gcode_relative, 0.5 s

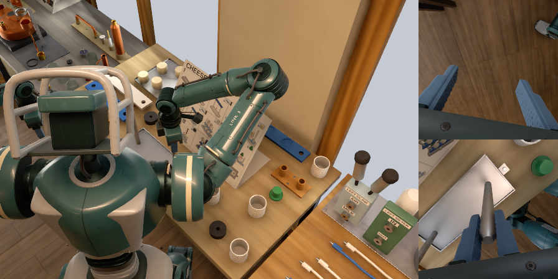R 313 -139 209, 0 0 -100, -96 -27 0, 18. L 422 338 153, -1 0 -100, -95 -31 1, 76. Base. Camera -454 -267 1213, 62 1 -78, 2 -100 0

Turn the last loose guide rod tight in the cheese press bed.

T1 G91 G1 X-0.1 Y-0.6 Z-0.2 A-0.1 B0.3 C-25.2 S0.0
